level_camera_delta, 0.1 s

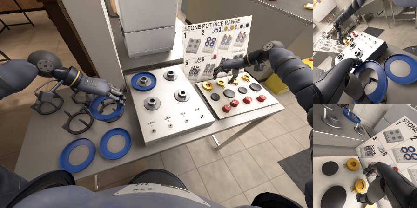R 367 472 503, 0 100 0, -85 0 53, 60, tips 15 10 124, 24 85 126, 6 85 125, -10 40 66, -21 39 60. L -202 408 283, 0 100 -2, -99 0 -13, 96, tips 15 24 117, 22 -117 118, 4 -116 120, -12 -112 119, -28 -106 101. Base. Camera 526, 0 82 58, 100 0 0

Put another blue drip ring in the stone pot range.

R500501500500500500499i500500500m500500500r500500500l501500501 L544494536501487500500t497484505i499516506m501509502r500503501l500500500 B500500500
